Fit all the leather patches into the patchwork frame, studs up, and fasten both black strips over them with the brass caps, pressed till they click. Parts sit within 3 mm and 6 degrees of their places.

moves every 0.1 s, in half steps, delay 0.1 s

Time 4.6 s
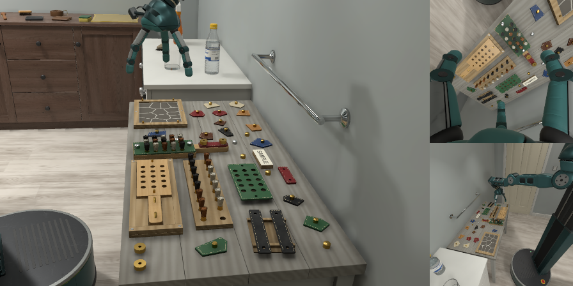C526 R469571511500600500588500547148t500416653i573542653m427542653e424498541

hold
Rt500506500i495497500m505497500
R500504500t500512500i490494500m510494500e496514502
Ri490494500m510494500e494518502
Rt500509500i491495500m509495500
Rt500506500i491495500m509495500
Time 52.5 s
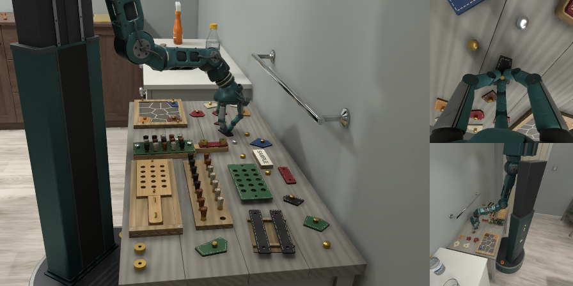C526 R516639573500600500400500492007t500490652i511506652m490506652e447565534

Rt500508496i488493494m511494494
R498500499t500507497i490494495m510495495
R498496499m509495495
R498486499t500506497i491495495m508496495
R500472500501502498500
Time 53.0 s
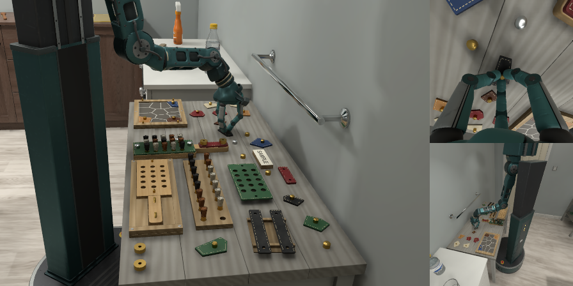C526 R516639573500600500400500492007t500490652i511507652m490506652e447565534

R495450504501508498500m508496496
R489432510501518498500i492495496m508496496
R477432523505540496500t500505498m508496496
R465446539510564492500
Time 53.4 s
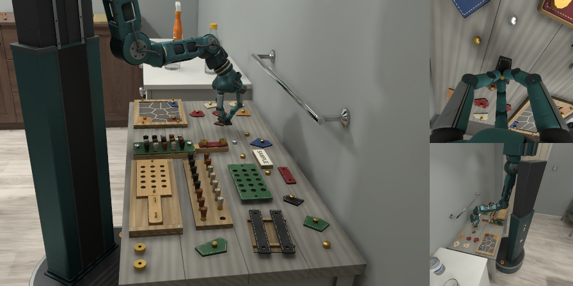C526 R514627575501600501400501502007t500490652i511507652m489506652e445565533

R458466550518578490500m508496496
R461482553524580487500m508496496
R463492554530580490500m508496496
R461494556536580494500m508496496
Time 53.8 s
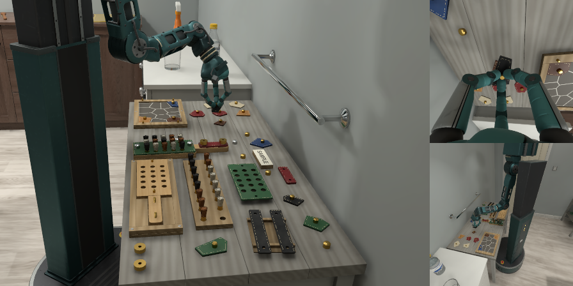C526 R506621585513598511416505555007t500489652i511507652m489506652e443565536

R460492555540580499500
R459492557545578504500
R457494556545574511500
R454496554545572518500
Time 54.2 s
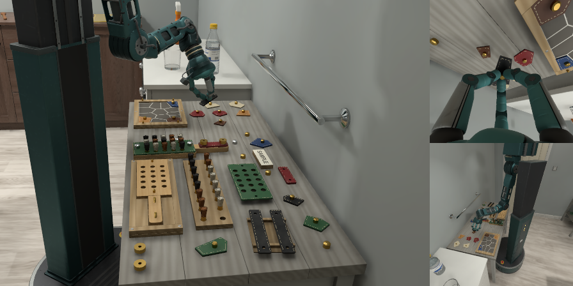C526 R498619598526592529460482590007t500489652i511507652m489506652e443564539

R451496550545572527500
R449496546541570532500
R447496545537570539500
R444498543531570545500
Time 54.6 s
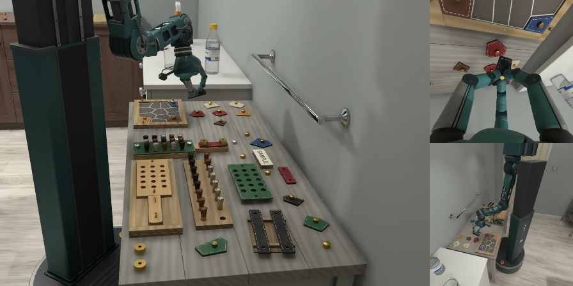C526 R487618608528586543514452587007t500489652i511507652m489506652e443564541

R442500538522570548500
R443502533514570550500
R444504531504570551500m507497497
R446506531492570551500
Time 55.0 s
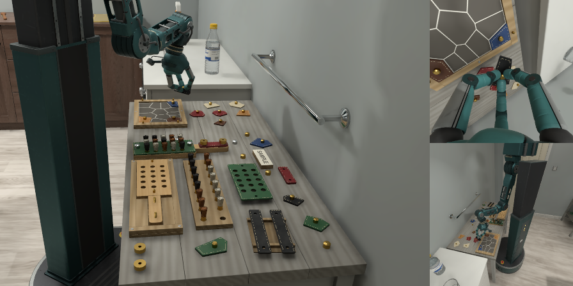C526 R474619616520589542569457558007t500489652i511507652m489506652e444563543

R449510530481572547500
R454516530471570541500m508497496
R459530529463564531500
R467542527462554524500
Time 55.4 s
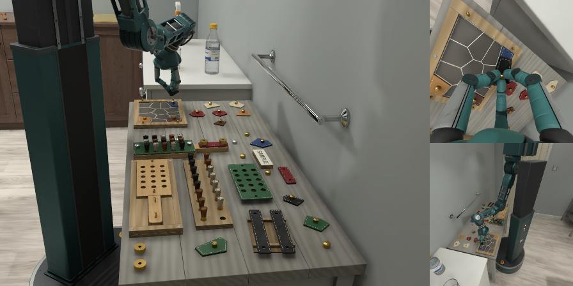C526 R463622622507598519598490518007t500489652i511507652m489506652e448560552

R479546520473536514500
R489546510484518507500
R496536502493508503500
R498524499
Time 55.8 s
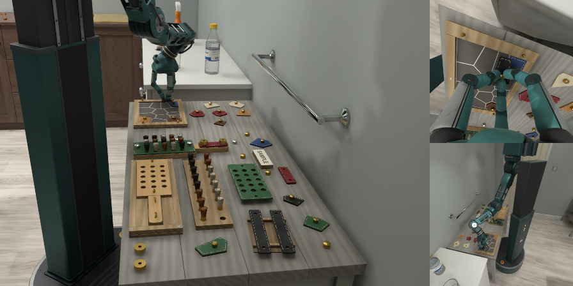C526 R459632625500600500600500496007t500489652i511507652m489506652e452554566

R501512498
hold
hold
hold
hold
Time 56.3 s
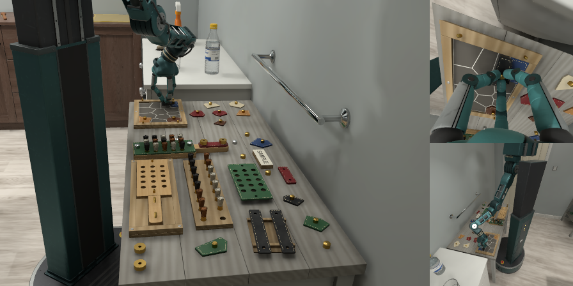C526 R459634625500600500600500495007t500489652i511507652m489506652e453552567

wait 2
R498500499m508497496
R497502498m508497496
R496504495m508497496
R498504496m508497496
R498506499m508497496
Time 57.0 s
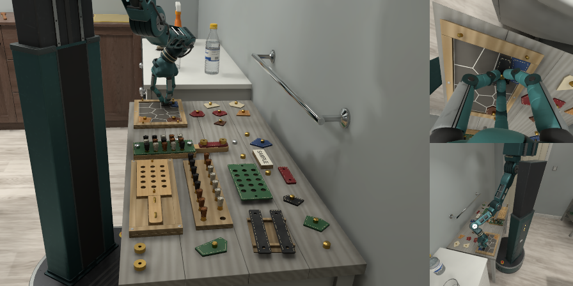C526 R458634624500600500600500495007t500489652i511507652m489506652e452553567

R500508500m508497496
R500508500m508497496
R500508500m508497496
R501506503m508497496
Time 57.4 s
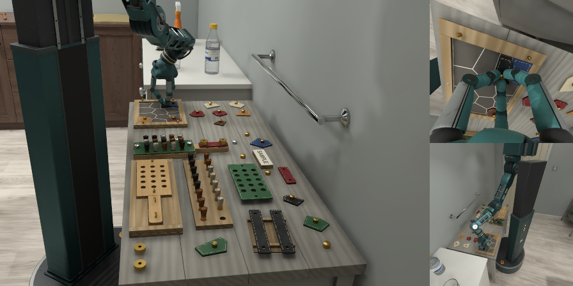C526 R458636624500600500600500495007t500489652i511507652m489506652e452552567

R502504504m508497496
R502502504m508497496
R502502504m508497496
Rm508497496
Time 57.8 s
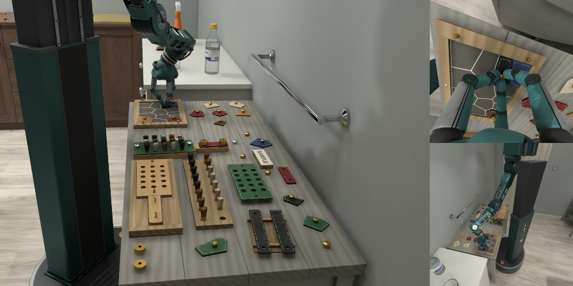C526 R458637625500600500600500495007t500489652i511506652m489506652e453552568

Rm508497496
Rm508497496
Rm508497496
Rm508497496
Rm508497496
Rt500504498i494497497m506498497
Rt500501499i498499499m502499499
Rt500499500i501500500m499500500
R500500500t500499500i501501500m499501500
R500498500t500498500i502501500m498501500
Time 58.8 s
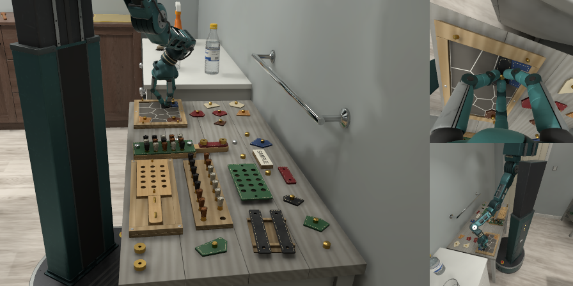C526 R459637625500600500600500495009t500488652i512507652m488507652e453551569

R500496500t500497500i502501500m498501500
R500492500t500493500i505503500m495503500
R500486500t500489500i509505500m491505500
R501482498t500490500i507504500
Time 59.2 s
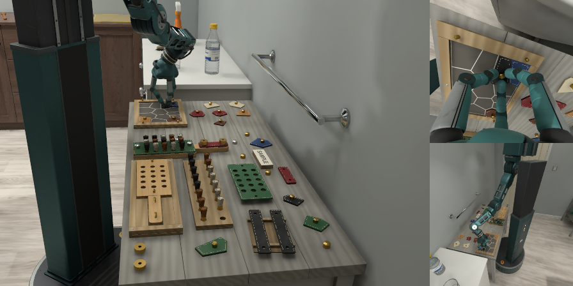C526 R459636625500600500600500495018t500483652i515509652m485509652e453552568

R504470498500502500500i505503500
R509456493500510500500
R525448485500530500500
R544452473500552500500
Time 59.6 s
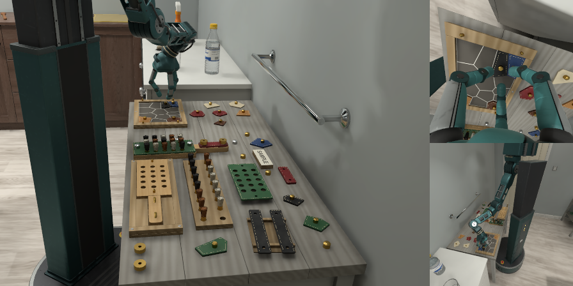C526 R460628624500600500599500490033t500475652i521512652m478512652e452554565

R560468462500570500500
R566486456500578500500
R569498455500582500500
R570502458498582499500
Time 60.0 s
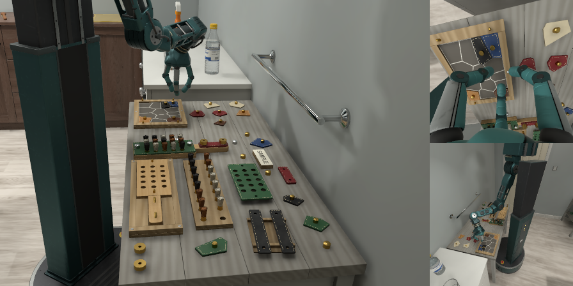C526 R473622616500600500582500442033t500475652i521512652m478513652e452560552

R570502458498582499500
R570500458500582500500
R568500457501582498500
R568500457499582497500
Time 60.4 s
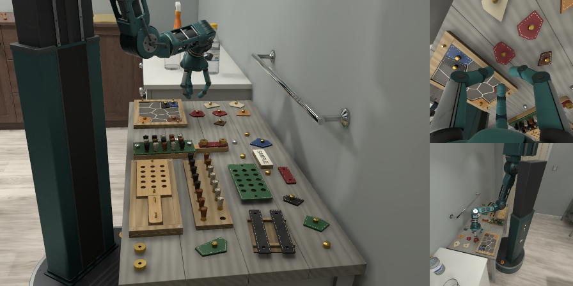C526 R488622607499600500534500406033t500475652i521512652m478513652e450563542

R568500457498580499500
R568500457498580499500
R567508459499580497500
R562518463499576497500
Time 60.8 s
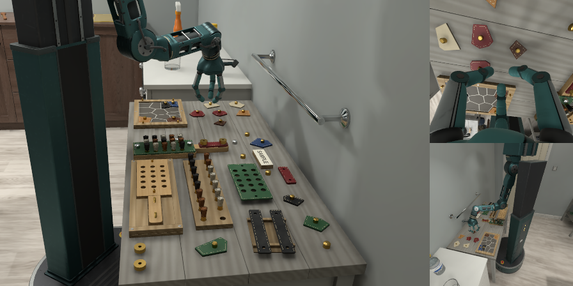C526 R502623598499600500475500403033t500475652i521512652m478513652e449564538

R549536469500558500500
R533548480500538500500
R516546489498520499500
R505532496499508497500
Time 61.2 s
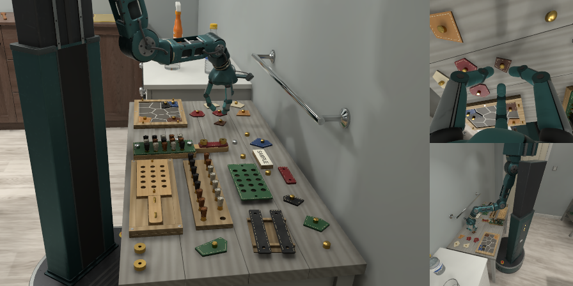C526 R512631592499600500440500420033t500475652i521512652m478513652e450564537

R500516500
hold
hold
hold
hold
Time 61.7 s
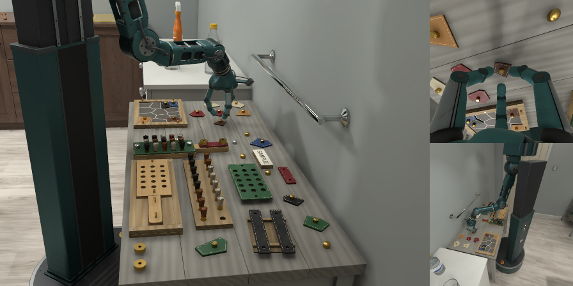C526 R512634592500600500439500421033t500475652i521512652m478513652e450564537

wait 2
R498510499t500505500i496498500m504498500
R498522499
R500526500t500505500i496498500m504498500
R502522501t500505500i496497500m504497500
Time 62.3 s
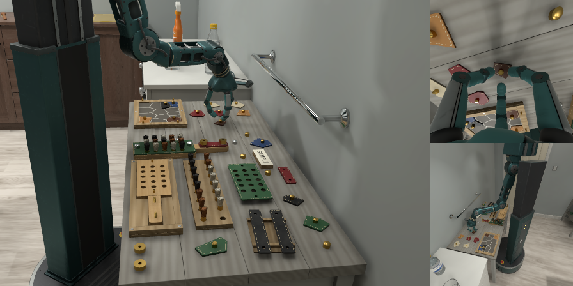C526 R512636592500600500439500421028t500478652i519511652m480511653e451563538

R500518500t500505500i496498500m504497500
R500512500t500505500i496497500m504497500
R500506500t500505500i495497500m505497500
Rt500505500
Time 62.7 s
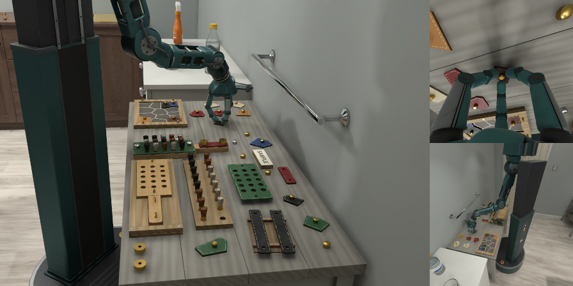C526 R512639592500600500439500421016t500485652i514508652m486508652e452563538

R498504499t500505500i496498500m504498500
Rt500505500i496497500m501500500
R498504499t500501499i498499499m502499499
Rt500504497i493496496m507496496
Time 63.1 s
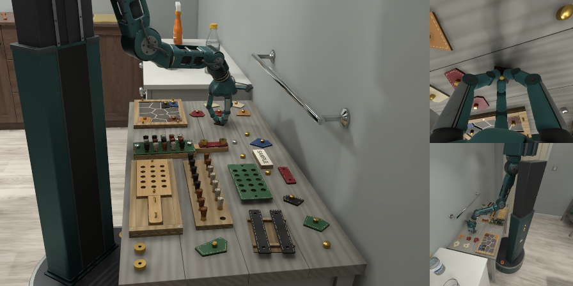C526 R512639592500600500439501421009t500489653i511506653m488507653e452563538

Rt500508495i489494493m512493493
Rt500510495i488493493m513492493
R498502499t500508496i489494494m511493494
R498500499i491495495m510494495
R498496499t500506497m509495495
R498486499i492496495
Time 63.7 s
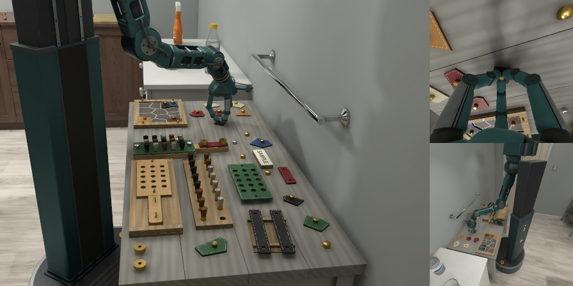C526 R512639592500600500439500421007t500490652i510506652m489506652e452563538

R498472499i492496496m508495496
R496450500500492500500t500505497
R489430503500480500500
R471432506500456500500t500505498i493496496m508496496
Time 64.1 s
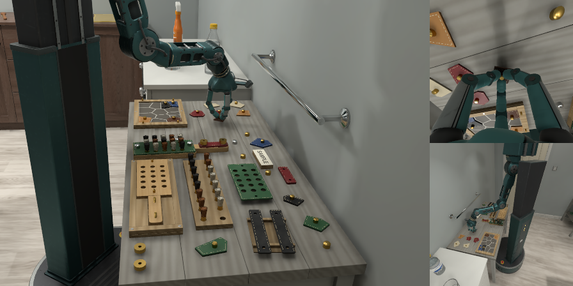C526 R511633592500600500441500419007t500489652i511506652m489507652e450564537

R452450506499432502500
R445474506499416502500
R444490508500410500500
R441500509500410500500
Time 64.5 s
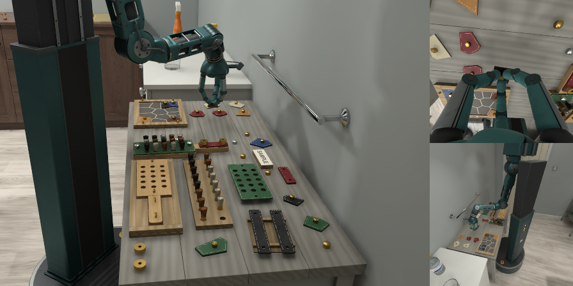C526 R503622593500600500481500402008t500489652i511506652m489507652e448564535

R440500511502410501500
R442500512503410499500
R442500512501410498500
R443500510501412498500
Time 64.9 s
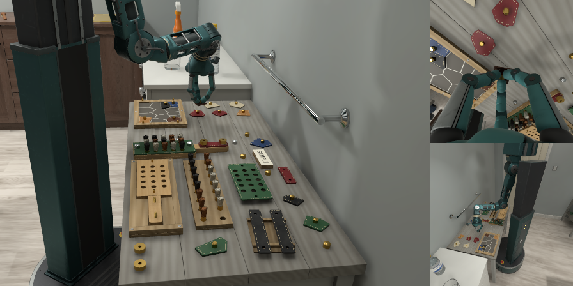C526 R490622595502600501546500411008t500489652i511506652m489507652e447564536

R443500510501412498500
R443506510500412500500
R445516509497416501500
R456536504495434501500
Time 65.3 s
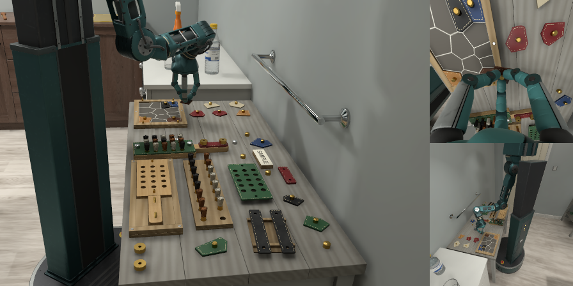C526 R476623598502600503593499464008t500489652i511506652m489507652e448563541

R469552500493456503500
R482550499496476502500
R494534499499492502500
R498516499
